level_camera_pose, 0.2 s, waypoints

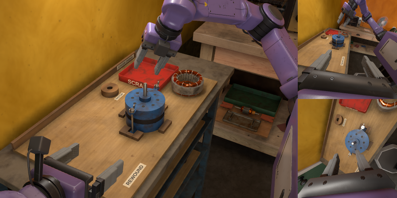R 3 446 782, -37 91 18, 93 36 8, 51. L -98 461 436, 44 28 85, 89 -3 -45, 94. Camera 682, 1 58 81, 100 -2 0
R501612446463591518593536508051 L475615359544528585589497455094

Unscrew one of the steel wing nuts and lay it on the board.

R498615443475595516596527490045
